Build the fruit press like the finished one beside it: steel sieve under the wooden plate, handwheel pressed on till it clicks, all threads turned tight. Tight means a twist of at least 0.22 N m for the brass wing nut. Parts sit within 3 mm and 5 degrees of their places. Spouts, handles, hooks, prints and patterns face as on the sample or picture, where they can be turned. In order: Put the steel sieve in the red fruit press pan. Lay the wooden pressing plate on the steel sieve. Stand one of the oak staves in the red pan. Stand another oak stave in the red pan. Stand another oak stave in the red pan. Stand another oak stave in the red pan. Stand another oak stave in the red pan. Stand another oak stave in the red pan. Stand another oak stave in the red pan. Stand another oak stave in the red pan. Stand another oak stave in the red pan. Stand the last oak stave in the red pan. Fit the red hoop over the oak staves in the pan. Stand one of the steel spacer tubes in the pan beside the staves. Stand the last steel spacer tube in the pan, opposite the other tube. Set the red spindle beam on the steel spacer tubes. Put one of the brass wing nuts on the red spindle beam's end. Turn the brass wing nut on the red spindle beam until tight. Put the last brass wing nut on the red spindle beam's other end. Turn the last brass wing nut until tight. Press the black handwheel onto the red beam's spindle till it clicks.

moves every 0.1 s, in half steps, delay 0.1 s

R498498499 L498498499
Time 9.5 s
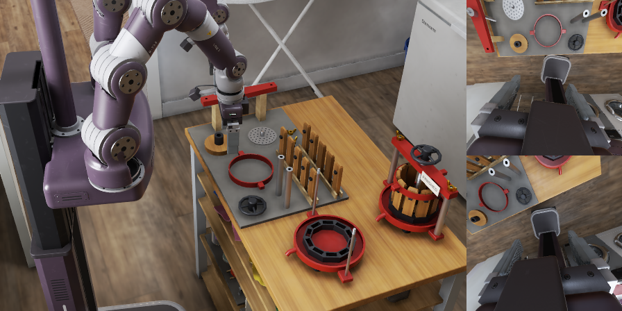C540 R502763577499600499515500401094e466652550 L491761640499600500514500401094e450649628

B500500503
B501500511
B502500523
B503500534
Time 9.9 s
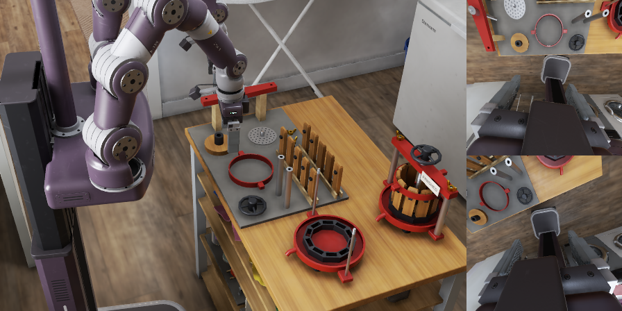C540 R502763579499600499517500401094e466652550 L490761642499600500516500401094e450649629

B503501545
B504501554
B504501562
B505501569
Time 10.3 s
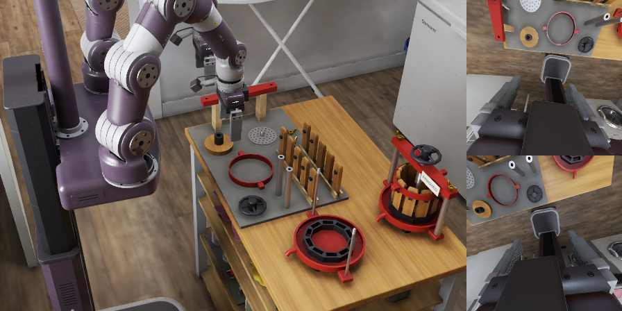C540 R501763591499600499530500405094e470652558 L481761652499600499530500405094e444649633

B505501575
B506501578
B506501580
B506501580
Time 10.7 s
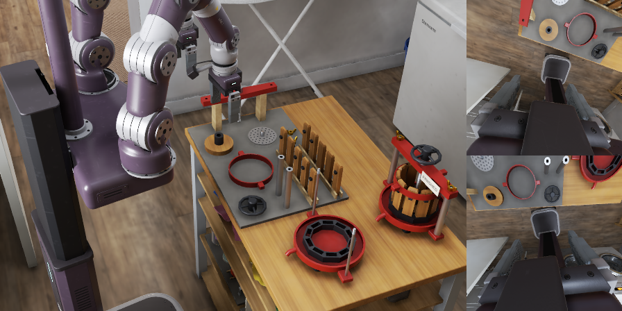C540 R497763611500600499551499414094e474652571 L464761666499600499550500414094e432649639

B505501578
B505501575
B505501570
L499498496 B505501564
